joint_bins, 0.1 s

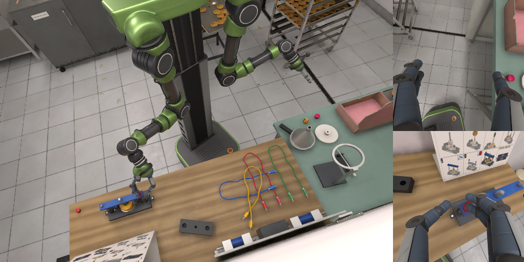R joints 72 -13 127 46 -98 51, 306 -558 1014, 43 -55 -72, -62 -76 20, 27, tips 0 -23 145, 12 21 146, -12 21 148. L joints 72 -17 125 41 -77 79, 267 573 974, 17 55 -82, 95 -30 0, 126, tips 0 75 145, 12 -74 147, -12 -74 147. Torso joints 716. Base. Camera 740 -430 2047, -45 22 -87, 59 80 -10

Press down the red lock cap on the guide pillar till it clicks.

134 133 127 130 124 126 53 128 128 128 128 128 128 128 128 128 128 128 128 128 128 128 255 128 128 128 128 128 128 128 128 128 128 128 128 128
